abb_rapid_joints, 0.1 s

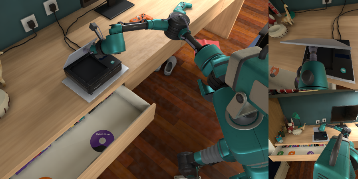R joints 132 69 -93 90 -134 60 59, 600 -429 353, 77 -40 -49, -47 -89 0, 40. Torso joints 350. Camera 438 323 1026, -5 -61 -79, -100 6 2
MoveAbsJ [132.1,69.3,-93.2,89.7,-134.5,59.6,59.0], vmax, fine, tool0;
g_MoveTo 40.0;
Set_torso [350.0];

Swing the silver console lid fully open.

MoveAbsJ [132.1,65.6,-91.7,76.3,-129.7,54.1,49.2], vmax, fine, tool0;
